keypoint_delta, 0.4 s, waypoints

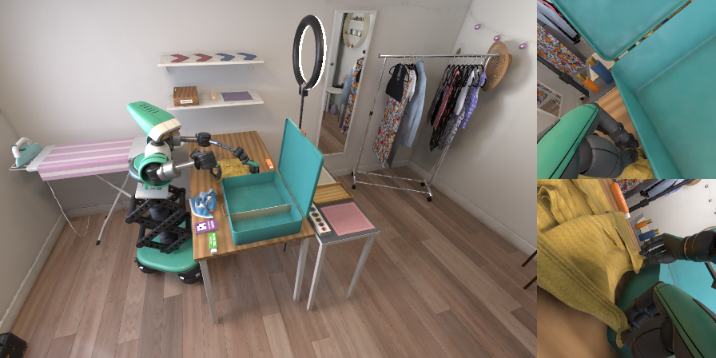R -345 1030 1460, 23 89 -40, 93 -8 36, 0, tips 10 44 121, 20 53 125, 2 53 128, -13 47 121, -27 49 109. L -84 1044 1518, 1 100 -4, -96 0 -27, 0, tips 17 -41 125, 24 -54 127, 8 -51 126, -13 -47 121, -28 -49 109. Base. Camera 1895, 1 58 82, 100 -2 0

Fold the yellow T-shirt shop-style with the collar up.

R489535506499499497499499497t509530483i499480490m504482490r500500500l500500500 L498526512495501500503501502t504460477i494527488m498513492r500499501l500499500 B500500500
